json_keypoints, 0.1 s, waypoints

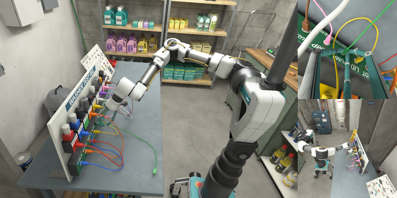R 748 -43 79, 48 13 -87, -26 96 0, 4, tips 0 -18 196, 3 2 199, -3 2 200. Base. Camera 395 642 783, 10 -81 -57, -99 -16 6
{"arm": {"points": [689.8, -58.5, 183.3, 750.8, -54.2, 79.3, 744.5, -31.3, 79.3], "thumb": [0.0, -17.6, 195.7], "index": [2.7, 2.4, 199.3], "middle": [-3.2, 1.8, 199.9]}, "base": [0.0, 0.0, 0.000]}

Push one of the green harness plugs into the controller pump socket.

{"arm": {"points": [693.1, -57.8, 182.7, 755.2, -56.1, 79.0, 747.2, -27.4, 79.0], "thumb": [0.0, -34.6, 196.7], "index": [2.7, 1.4, 198.3], "middle": [-3.2, 1.8, 197.9]}, "base": [-0.4, 0.0, 0.000]}
